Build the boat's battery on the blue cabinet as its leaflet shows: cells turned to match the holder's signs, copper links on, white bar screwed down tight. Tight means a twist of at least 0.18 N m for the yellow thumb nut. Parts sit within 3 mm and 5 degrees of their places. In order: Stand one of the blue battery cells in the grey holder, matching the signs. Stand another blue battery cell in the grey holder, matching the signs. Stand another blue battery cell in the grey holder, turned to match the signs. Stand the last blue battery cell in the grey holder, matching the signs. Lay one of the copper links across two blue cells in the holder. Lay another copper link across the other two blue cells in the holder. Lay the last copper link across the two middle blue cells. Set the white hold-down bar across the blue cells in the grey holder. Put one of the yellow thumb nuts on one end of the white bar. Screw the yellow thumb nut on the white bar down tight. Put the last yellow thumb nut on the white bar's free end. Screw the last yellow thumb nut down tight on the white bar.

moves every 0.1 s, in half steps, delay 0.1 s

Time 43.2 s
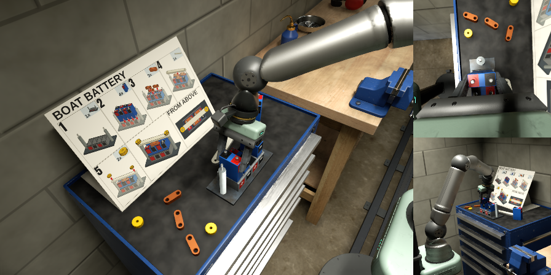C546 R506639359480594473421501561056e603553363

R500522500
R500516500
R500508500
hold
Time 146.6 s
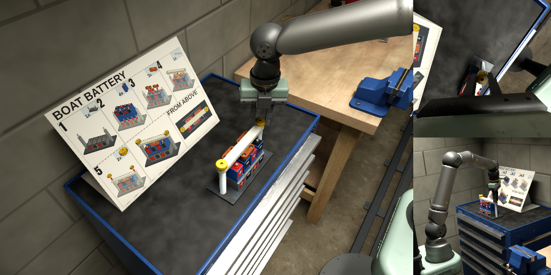C546 R528630386500600500595500470026e608547352

R499500497499618502500
R499500497499618502500
R499500497499616502500
R499500497499608502510
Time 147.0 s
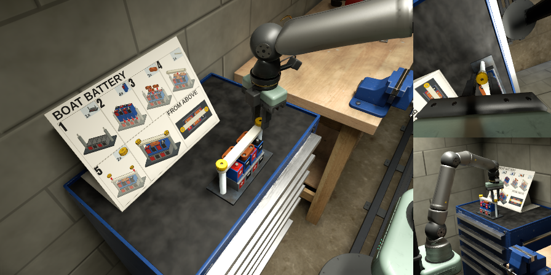C546 R528630386500600500546500411026e607547350

R499500497500566500509
R500500500500524500500
hold
R500500500500492500500
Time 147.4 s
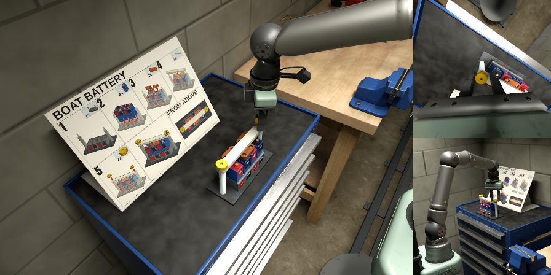C546 R528630386500600500495500400035e607547348

R500500500500448500500
R500502500500404500500
R500500500500388500500
R500500500500384500500
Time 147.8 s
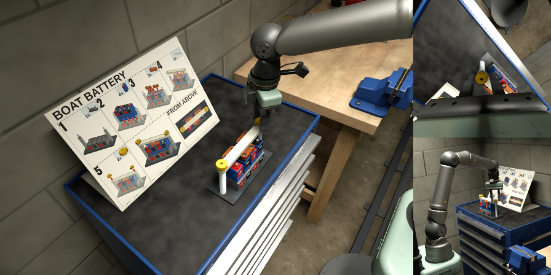C546 R528630386500600500542500409035e607547350

R500500500500382500500
R500500500500384500500
R500500500502384501500
R500500500502384501500e508502518
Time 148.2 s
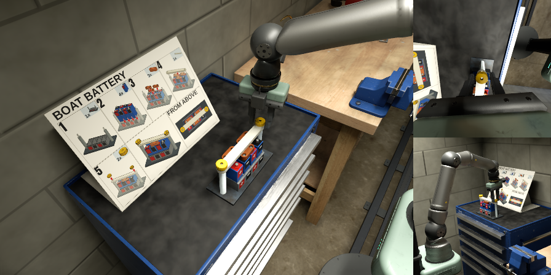C546 R528630386500600500597500476035e609547352

R500500500501384498500
R499500502501384498500
R498500499500382500500
R500498500500384500500
